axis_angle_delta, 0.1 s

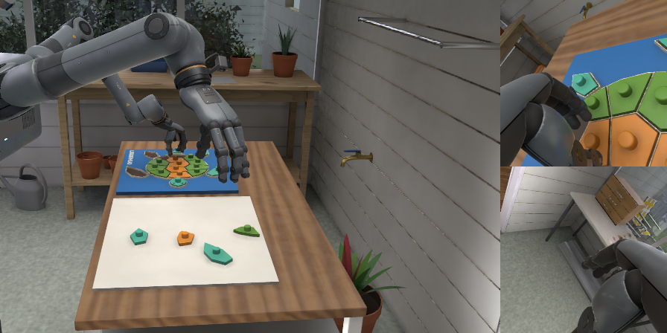R 739 -430 1230, 0 0 -100, 69 -72 0, 96, tips 17 -13 122, 29 106 123, 6 107 125, -18 107 121. L 411 640 870, 1 2 -100, -53 -85 -3, 37, tips 16 -20 124, 26 -73 125, 6 -74 125, -13 -41 63. Base. Camera 871 -1325 1560, -8 93 -35, 99 10 4

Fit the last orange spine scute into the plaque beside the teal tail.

right position: 0.0 0.0 0.0; index: 0.0 0.0 0.0; ring: 0.0 0.0 0.0
left position: 0.9 -3.3 1.3; gripper: 3.7; thumb: 0.0 0.0 0.0; index: 0.0 0.0 0.0; middle: 0.0 -0.1 0.0; ring: 0.0 0.0 0.3
base: 0.0 0.0 0.0
